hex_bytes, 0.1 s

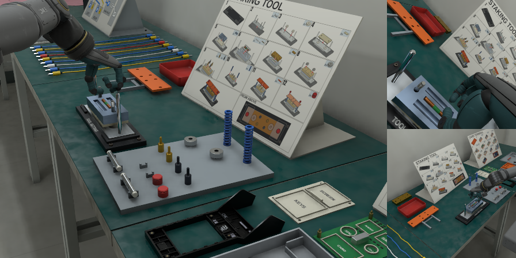R -185 354 933, 0 100 0, 89 0 45, 5, tips 15 27 90, 15 52 92, 6 36 62. Base. Camera 434, 0 42 91, 100 -1 0

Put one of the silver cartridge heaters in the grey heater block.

6F77BD7A8800800800E0C7F37E78007F380D800800800800800800800
